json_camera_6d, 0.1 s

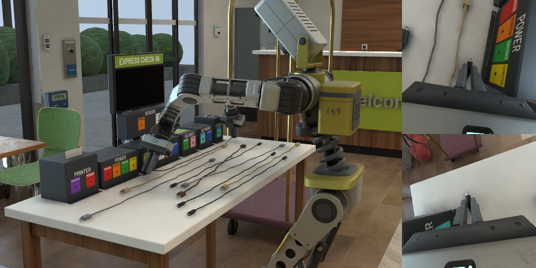R 161 2 2480, 12 74 66, 87 24 -43, 10. L -195 129 1852, -36 91 -19, -86 -25 45, 10. Base. Camera 523, 0 -98 -20
{"right": {"position": [0.161, 0.002, 2.480], "rotation": [0.478, -0.629, 0.613, 0.870, 0.242, -0.430], "gripper": 0.010}, "left": {"position": [-0.195, 0.129, 1.852], "rotation": [-0.363, -0.326, -0.873, -0.859, -0.246, 0.449], "gripper": 0.010}, "base": [0.000, 0.000, 0.000]}

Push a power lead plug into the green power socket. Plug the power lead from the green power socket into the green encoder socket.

{"right": {"position": [0.158, -0.029, 2.464], "rotation": [0.417, -0.642, 0.644, 0.905, 0.223, -0.363], "gripper": 0.000}, "left": {"position": [-0.192, 0.102, 1.847], "rotation": [-0.426, -0.343, -0.837, -0.816, -0.253, 0.520], "gripper": 0.000}, "base": [0.000, 0.000, 0.000]}
